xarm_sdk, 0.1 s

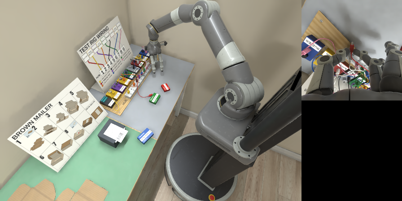R 702 -192 862, 0 0 -100, -86 51 0, 7, tips 0 -17 176, 30 102 173, 0 14 178, -30 101 173. Base. Camera 64 595 1777, 37 -44 -82, -76 -65 0
arm.set_servo_cartesian([701.8, -191.7, 862.5, 179.9, -0.2, -120.9])
arm.set_gripper_position(41)
arm.move_thumb(0.0, -17.1, 175.6)
arm.move_index(30.3, 102.3, 173.0)
arm.move_middle(0.0, 13.6, 177.8)
arm.move_ring(-30.3, 100.8, 173.4)
base.move(0.0, 0.0, 0.0)

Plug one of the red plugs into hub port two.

arm.set_servo_cartesian([702.5, -192.5, 854.3, 180.0, -0.3, -120.9])
arm.set_gripper_position(0)
arm.move_thumb(0.0, -11.7, 173.6)
arm.move_index(30.3, 101.9, 173.2)
arm.move_middle(0.0, 6.4, 175.0)
arm.move_ring(-30.3, 100.4, 173.6)
